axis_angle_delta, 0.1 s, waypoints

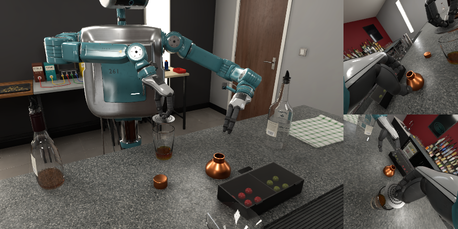R 449 161 183, 0 0 -100, 71 70 0, 6, tips 15 36 124, 21 57 126, 4 57 125. L 485 385 134, 21 -32 -92, -87 38 -33, 55, tips 15 -12 125, 21 -81 125, 4 -82 125. Base. Camera 1238 104 496, -92 10 -37, 11 99 0

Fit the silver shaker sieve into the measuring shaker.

right position: 0.0 -0.1 -0.1; rotation: 0.35 -0.88 0.32 0.5; gripper: 0.0; thumb: 0.0 0.8 -0.3; index: -0.1 -0.5 -0.2; middle: 0.0 -0.3 -0.1
left position: 2.7 -1.8 -0.1; rotation: 0.69 0.31 -0.65 13.0; gripper: 5.4; thumb: 0.0 0.1 0.0; index: 0.0 0.0 0.0; middle: 0.0 0.0 0.0
base: 0.0 0.1 0.0
